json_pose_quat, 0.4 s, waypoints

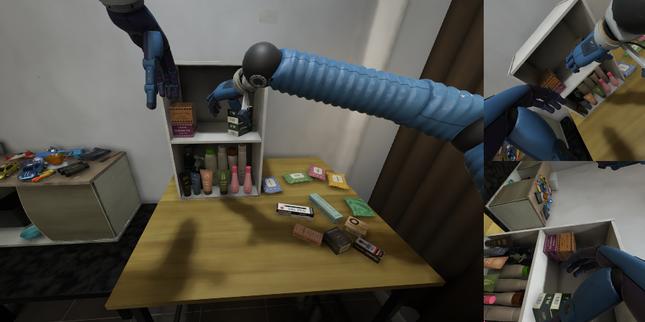R 743 -12 426, 61 -13 -78, 45 86 21, 108, tips 15 -20 141, 23 102 142, 6 103 142, -11 103 137. L 550 131 518, 0 0 -100, -100 0 0, 116, tips 15 27 139, 23 -111 142, 6 -111 142, -10 -112 137. Camera 147 -6 574, 88 -6 -46, -7 -100 1
{"right": {"position": [0.743, -0.012, 0.426], "rotation": [0.330, 0.259, 0.907, 0.024], "gripper": 0.108, "thumb": [0.015, -0.020, 0.141], "index": [0.023, 0.102, 0.142], "middle": [0.006, 0.103, 0.142], "ring": [-0.011, 0.103, 0.137]}, "left": {"position": [0.550, 0.131, 0.518], "rotation": [0.001, 0.707, -0.707, -0.001], "gripper": 0.116, "thumb": [0.015, 0.027, 0.139], "index": [0.023, -0.111, 0.142], "middle": [0.006, -0.111, 0.142], "ring": [-0.010, -0.112, 0.137]}}

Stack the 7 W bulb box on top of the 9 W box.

{"right": {"position": [0.739, -0.013, 0.425], "rotation": [0.328, 0.260, 0.908, 0.022], "thumb": [0.015, -0.019, 0.142], "index": [0.023, 0.103, 0.142]}, "left": {"position": [0.550, 0.131, 0.517], "rotation": [0.000, 0.707, -0.707, -0.001]}}
